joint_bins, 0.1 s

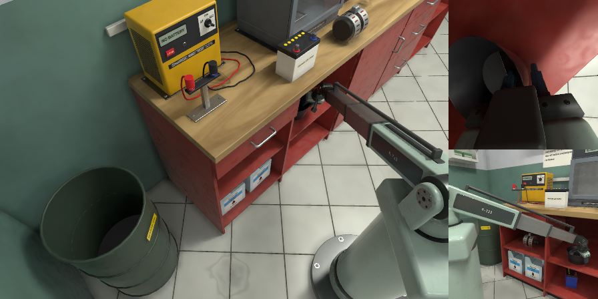R joints 81 66 189 192 14 -40 2, 226 -886 451, 22 -41 -88, -97 -2 -24, 31. Camera 590 361 1682, 8 -59 -80, -100 -5 -6

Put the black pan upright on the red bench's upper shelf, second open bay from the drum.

128 128 128 128 128 128 128 108
